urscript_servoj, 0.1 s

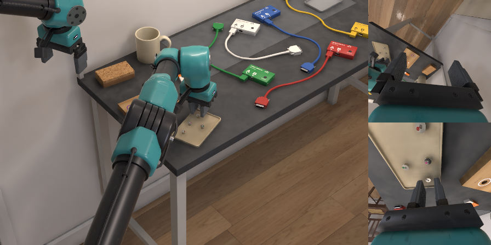R joints -14 78 38 -24 63 23, 867 -67 30, 14 0 -99, 0 100 0, 22. L joints -15 29 95 -22 63 26, 626 204 275, 0 0 -100, 0 100 0, 94. Camera -364 -636 1207, 66 33 -67, 45 -89 0
servoj([-0.2431, 1.3640, 0.6565, -0.4218, 1.1061, 0.4041]) # right
rq_move(196) # right
servoj([-0.2588, 0.5117, 1.6517, -0.3807, 1.1014, 0.4535]) # left
rq_move(0) # left

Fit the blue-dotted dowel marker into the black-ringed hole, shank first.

servoj([-0.2413, 1.3676, 0.6589, -0.4230, 1.0989, 0.4053]) # right
